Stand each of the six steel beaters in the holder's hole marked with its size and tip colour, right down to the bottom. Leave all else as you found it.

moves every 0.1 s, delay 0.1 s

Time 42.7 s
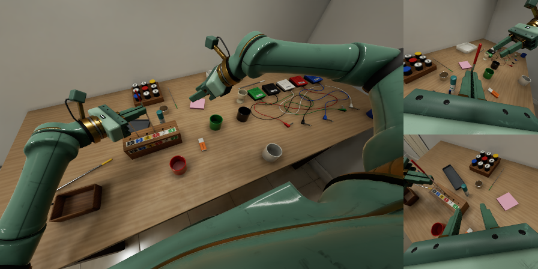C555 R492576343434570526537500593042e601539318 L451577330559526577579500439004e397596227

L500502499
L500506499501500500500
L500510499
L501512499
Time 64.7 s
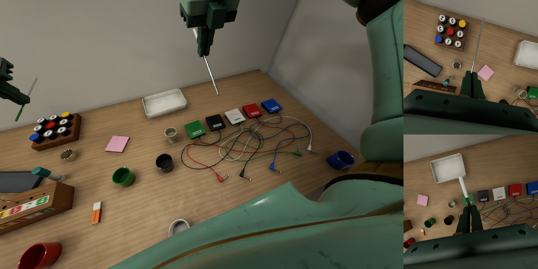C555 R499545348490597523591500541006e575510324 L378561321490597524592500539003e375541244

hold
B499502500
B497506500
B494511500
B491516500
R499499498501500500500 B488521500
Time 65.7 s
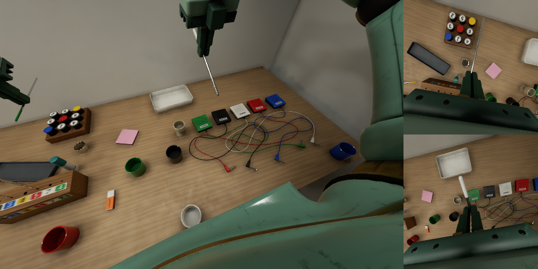C555 R499545348489597524591500541006e575510324 L378561321490597524592500539003e375541243

B478540500
B476543500
B475546500
B474548500
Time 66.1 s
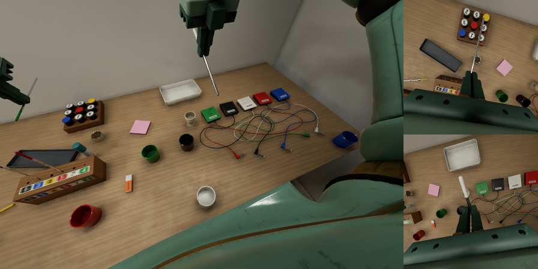C555 R499545348489597524591500541006e573510322 L378561321490597524592500539003e373541241

B474548499
B473549499
B473550500
B473550500
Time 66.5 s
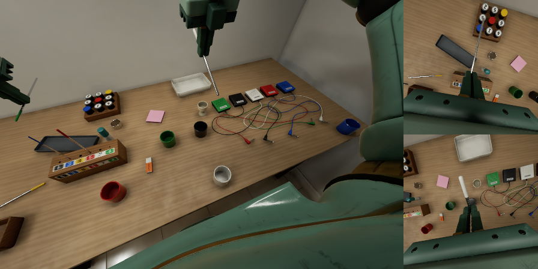C555 R499545348489597524591500541006e575510324 L378561321490597524592500539003e375541244

B473549500
B473548499
B475547499
R501499499 B476545500
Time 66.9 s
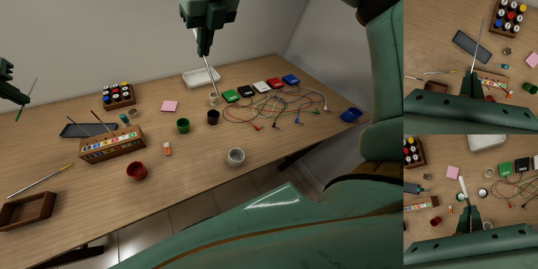C555 R499545348489597524591500541006e575510324 L379561321490597524592500539003e375541244

B477542500
B479539500
B480536500
B482532500
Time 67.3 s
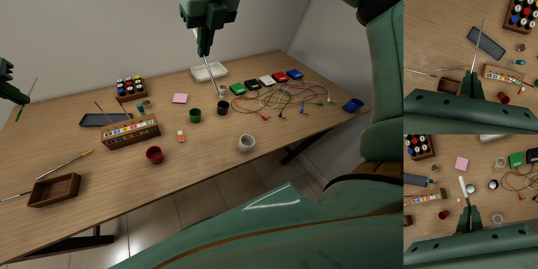C555 R499545348489597524591500541006e575510324 L379561321490597524592500539003e375541244

B485528500
B487524500
B489520500
B492514499
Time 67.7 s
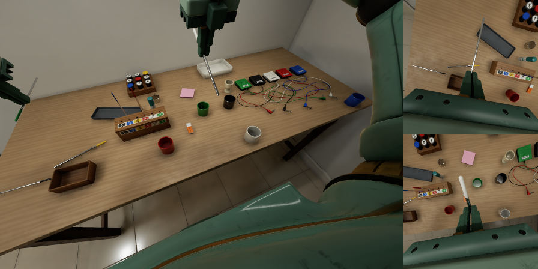C555 R499545348489597524591500541006e575510324 L379561321490597524592500539003e375541244

B495509500
B497505500
hold
hold
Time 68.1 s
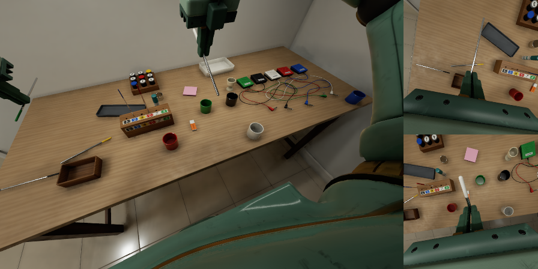C555 R499545348489597524591500541006e575510324 L378561321490597524592500539003e375541244

hold
R500500500 L500500500
R500505500e501501500 L500506500e497499498
R500513500e501504500 L500514500e494501496
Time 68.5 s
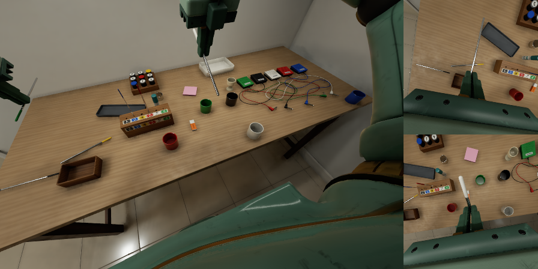C555 R499545348489597524591500541006e575510324 L378561321490597524592500539003e375541244

R500521501e502510501 L500521500e492507496
R500526501499500500500e502515503 L499526500499500499500e492514497
R500527500e501518504 L500528500e493517499
R500524499e501518505 L500524500e493517499
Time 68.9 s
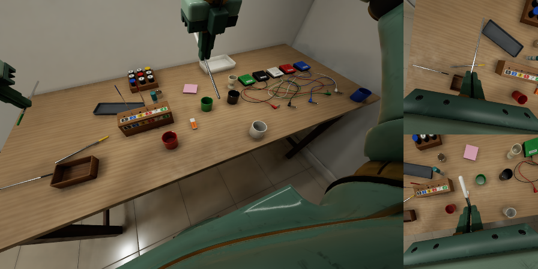C555 R500547346490597524591500541006e577507322 L380563319490597523592500539003e373537240

R500521499e501517504 L500521499e493517499
R500521499e501518505 L500521499e493518499
R500521500e501518505 L500521499e494518500
R500518500e501516504 L500518500e494516500
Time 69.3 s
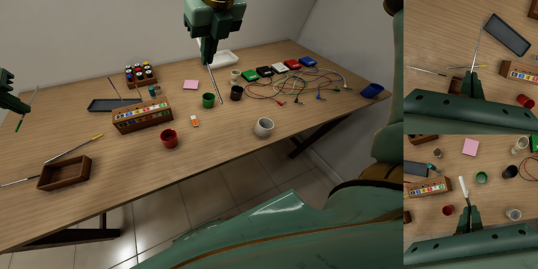C555 R502547342489597523591500541006e579505320 L381564315490597523592500539003e372535235

R501519499e501516504 L501519499e494517500
R501518498e501516504 L501518499e494516500
R501515498e501513503 L501515499e494514499
R501509497e501510501 L500508498501500500500e494511499
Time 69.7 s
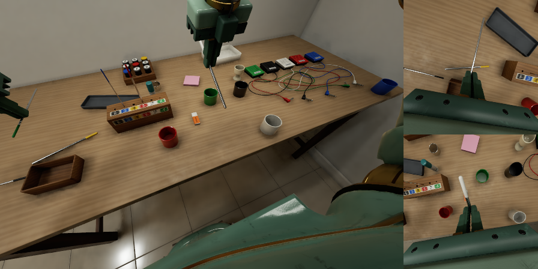C555 R504547338490597523591500541006e582503317 L383563310490597523592500539003e372533231

R501503497501500500500e501503499 Le496504498
L500499498
hold
L501500499
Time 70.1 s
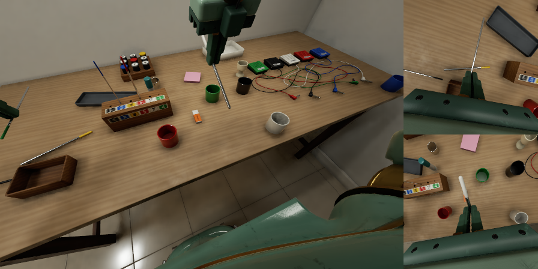C555 R505543334489596524591500541006e583500314 L384560307490597524592500539003e371529227

hold
L501499499500499500500
R500499499 L505493493500497497500
L509487487500494493500
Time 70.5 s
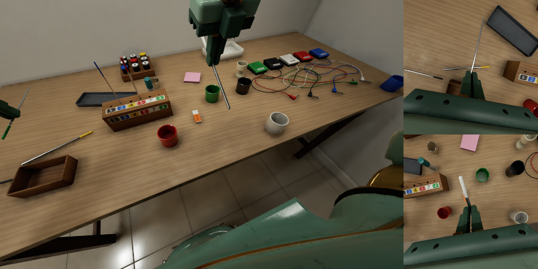C555 R505544334490597524591500541006e583500314 L384560307490597524592500540003e371530227

L512483484500490489500
L513481482499488487500
L515479481499487486500
L516479482499486485500
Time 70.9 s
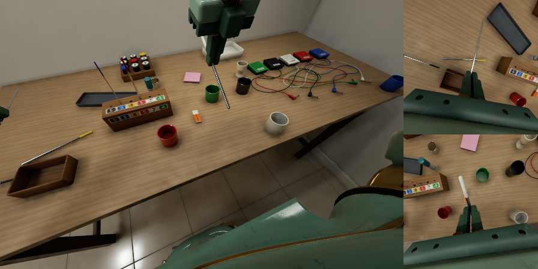C555 R505544334490597524591500541006e583500314 L389554301500597523585488551003e370526223

L518480484499486484500
L521480486499486484500
L524481489499487485500
L527483494499487485500
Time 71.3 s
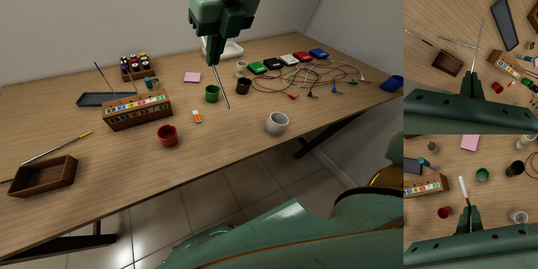C555 R505544334490597524591500541006e583500314 L396545295516596524569471566003e370523218

L529486500499486485500
L530489504500486485500
L531492509500487485500
L530495512500487484500
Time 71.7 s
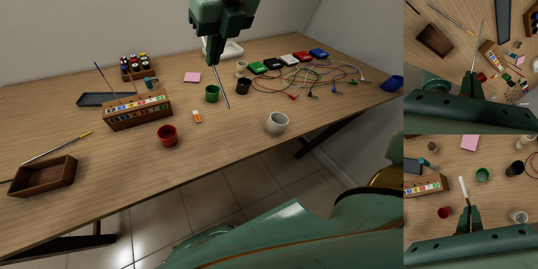C555 R505544334490597524591500541006e583500314 L409539294533590529545459579003e370521217

L530497514500486485500
L529498515500486485500
L529498516500486485500
L528498516500487485500
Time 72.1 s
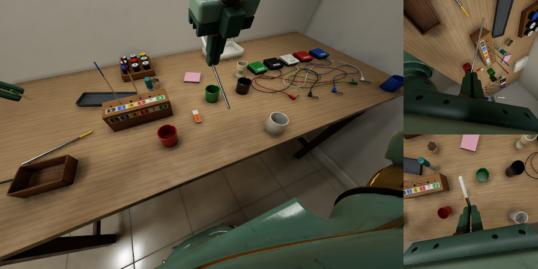C555 R505544334490597524591500541006e583500314 L420538300544583534522453586003e370522220

L528498516500487485500
L528497516501486485500
L528498516500486485500
L528498516500486485500
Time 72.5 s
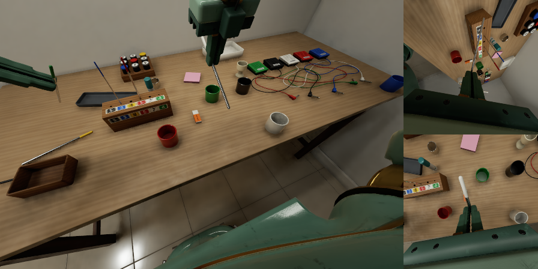C555 R505544334490597524591500541006e583500314 L431537307553573543495452587003e371524223

L527498516500486485500
L526498516501486485500
L527497516501486485500
L526497516500487486500
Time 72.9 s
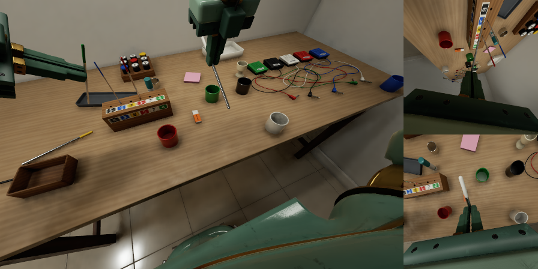C555 R505544334490597524591500541006e583500314 L443536314558561554467457584003e372525227

L521498513500490488500
L518499509500492491500e506476503
Re500500500 L516499507500493492500e510448494
L514497508500493493500e519431492
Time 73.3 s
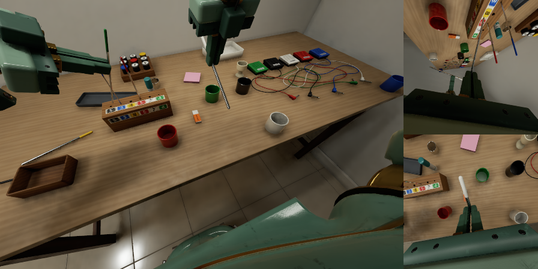C555 R505544334490597524591500541006e583500314 L452536319559551562448465578003e373522231

L513498510500492492500e532424495
L513498512500490491500
L513498514500488490500
L514497517500487488500e561444513
